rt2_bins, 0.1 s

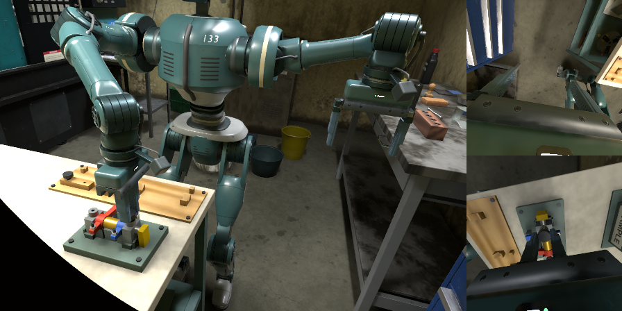R 539 41 100, 0 0 -100, 100 6 0, 23. L 356 468 252, 0 0 -100, 0 -100 0, 110. Base. Camera 936 335 488, -86 -19 -47, -26 96 7

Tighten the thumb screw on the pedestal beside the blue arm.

0 128 128 128 128 128 104 224 128 128 128 128 128 128 0 128 128 128
